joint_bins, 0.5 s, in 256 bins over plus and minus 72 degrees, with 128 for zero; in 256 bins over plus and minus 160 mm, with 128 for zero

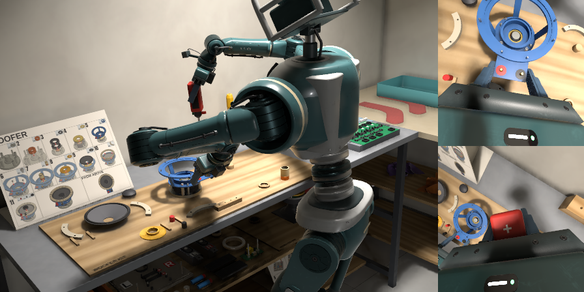R joints 96 50 -86 95 -95 74 -158, 570 -225 282, 40 17 -90, 40 -92 1, 42. L joints 76 25 -110 127 -157 78 -85, 388 13 93, 60 -22 -77, -34 -94 0, 63. Torso joints 446. Base. Camera -466 1262 776, 50 -79 -36, -86 -51 -6

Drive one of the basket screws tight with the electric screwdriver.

128 111 129 140 130 120 125 74 128 128 128 128 129 128 128 124 127 128 128 128
